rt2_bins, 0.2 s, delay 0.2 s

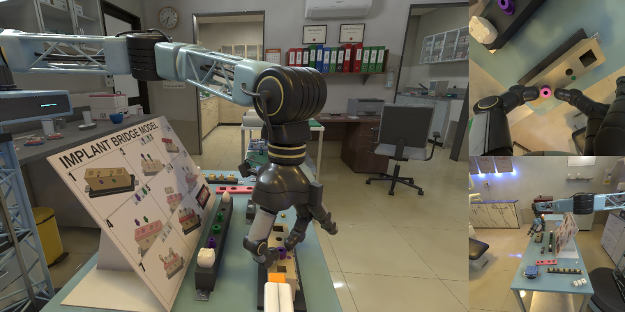R 907 -91 925, 0 -1 -100, 58 82 0, 24, tips 0 -25 158, 30 124 157, 0 23 160, -30 122 159. Camera 917 -481 1224, -23 93 -29, 97 23 -1

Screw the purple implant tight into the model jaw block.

0 128 128 128 128 128 116 233 128 129 128 128 128 128 128 126 128 128 128 128
